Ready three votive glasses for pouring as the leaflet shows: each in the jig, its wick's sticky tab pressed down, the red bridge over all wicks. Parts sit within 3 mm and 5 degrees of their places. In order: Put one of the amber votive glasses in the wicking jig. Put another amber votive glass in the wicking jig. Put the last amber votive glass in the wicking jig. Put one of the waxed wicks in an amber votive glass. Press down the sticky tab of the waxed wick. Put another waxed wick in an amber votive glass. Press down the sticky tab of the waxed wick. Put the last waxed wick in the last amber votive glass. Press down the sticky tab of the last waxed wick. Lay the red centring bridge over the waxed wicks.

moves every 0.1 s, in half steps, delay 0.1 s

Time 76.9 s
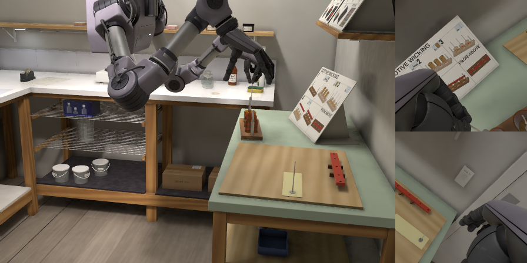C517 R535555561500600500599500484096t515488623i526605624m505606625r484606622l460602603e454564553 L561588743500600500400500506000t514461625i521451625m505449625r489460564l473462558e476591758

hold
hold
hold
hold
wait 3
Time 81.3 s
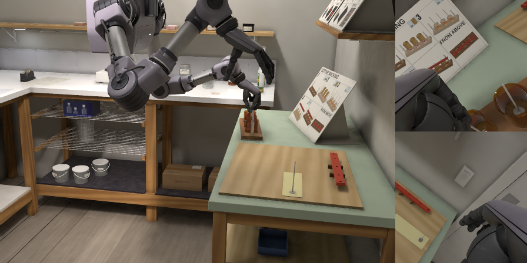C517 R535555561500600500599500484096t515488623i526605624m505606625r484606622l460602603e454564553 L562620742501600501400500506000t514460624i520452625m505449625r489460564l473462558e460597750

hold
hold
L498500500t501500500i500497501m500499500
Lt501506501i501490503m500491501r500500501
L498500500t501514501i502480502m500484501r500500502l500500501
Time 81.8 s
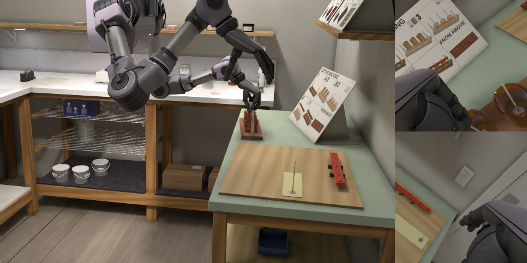C517 R535555561500600500599500484096t515488623i526605624m505606625r484606622l460602603e454564553 L561620742501600501400500506000t514460624i520453624m505449625r489460564l473462558e460597750

L498500500t501515500i502478500m500483500
L496500500
L496500500
hold
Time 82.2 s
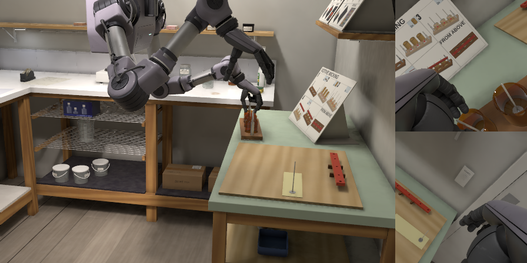C517 R535555561500600500599500484096t515488623i526605624m505606625r484606622l460602603e454564553 L561620742501600501400501506028t515475624i522432625m505431625r489460566l473462559e460597750

L498500500
hold
hold
hold
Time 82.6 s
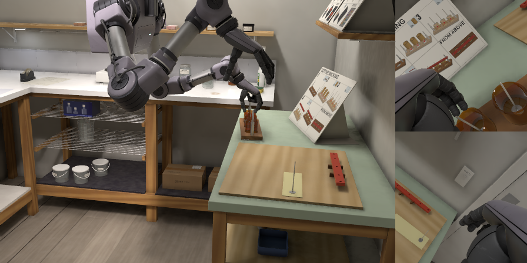C517 R535555561500600500599500484096t515488623i526605624m505606625r484606622l460602603e454564553 L560620742501600501400500506032t515476624i523429625m505430625r489460566l473462559e459598750

hold
L500492500
L502482500
L502474500
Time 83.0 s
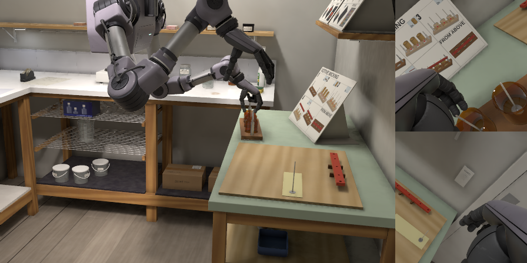C517 R535555561500600500599500484096t515488623i526605624m505606625r484606622l460602603e454564553 L560620742500600501400500506032t515477624i523429625m505430625r489460566l473462559e459597750

L502474500
L500474502
L498476502
L490486506
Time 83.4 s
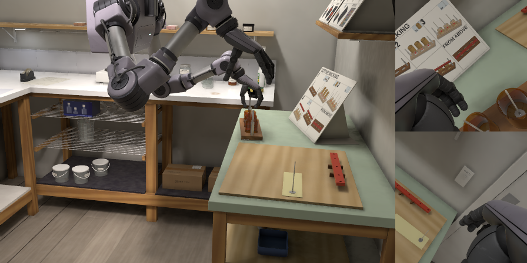C517 R535555561500600500599500484096t515488623i526605624m505606625r484606622l460602603e454564553 L561614742501600501400501506032t515477624i523429625m505430625r489460566l473462559e461597751

L482496510
L478502512498500502500
L480502510
hold
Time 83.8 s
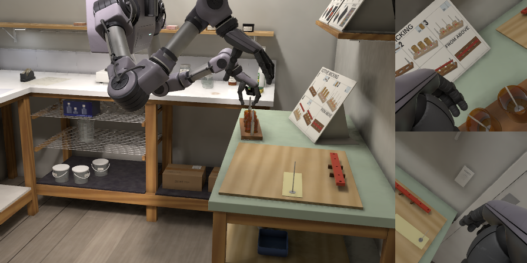C517 R535555561500600500599500484096t515488623i526605624m505606625r484606622l460602603e454564553 L557613744500600500400500506032t515477624i523429625m505430625r489460566l473462559e459596756

hold
hold
hold
hold
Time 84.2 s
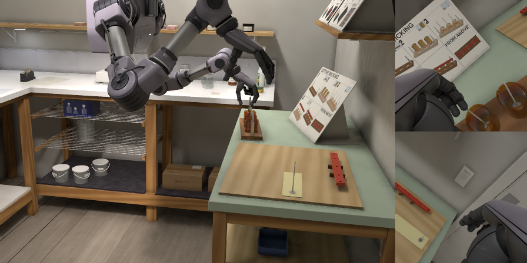C517 R535555561500600500599500484096t515488623i526605624m505606625r484606622l460602603e454564553 L556613745500600500400500506032t515477624i523429625m505430625r489460566l473462559e458595758

hold
L498502500
L498504500
L498506500
hold
L500504500
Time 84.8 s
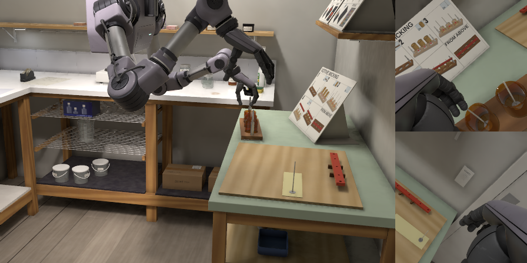C517 R535555561500600500599500484096t515488623i526605624m505606625r484606622l460602603e454564553 L556613745500600500400500506032t515477624i523429625m505430625r489460566l473462559e457595758

hold
L500504500
L500506500
hold
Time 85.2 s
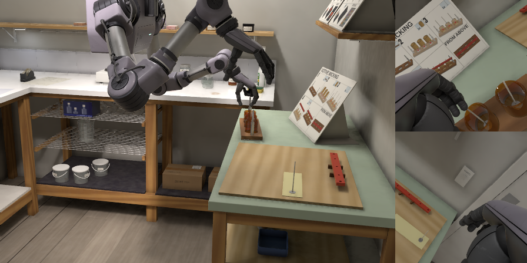C517 R535555561500600500599500484096t515488623i526605624m505606625r484606622l460602603e454564553 L556614745500600500400500506032t515477624i523430625m505430625r489460566l473462559e457596758

L498508500
Li500499501
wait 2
Li500498501
L496506500
Li500497501
L498504500
L498502500
L498500500
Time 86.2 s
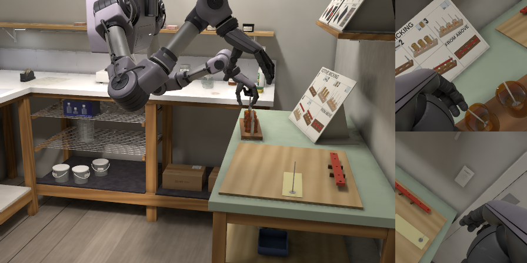C517 R535555561500600500599500484096t515488623i526605624m505606625r484606622l460602603e454564553 L556614745501600500400501506032t515477624i523430626m505430625r489460566l473462559e457596758

L498496500i500498500
L500492500
L502484500i500500499
L502476500500498500500t500499500i500504499m500502500
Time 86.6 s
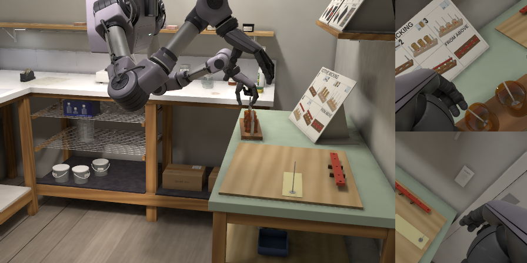C517 R535555561500600500599500484096t515488623i526605624m505606625r484606622l460602603e454564553 L556613745500600500400500506033t515477624i523428626m505430625r489460566l473462559e457595758

L500470500500492500500t500496500i499506500m500504500
L500468500502484502500t500499500i500501500m500501500r500500499
L500474500502482502500i500499500m500501500r500501500
L500482498500482500500t500498500i500502500m500501500r500501500
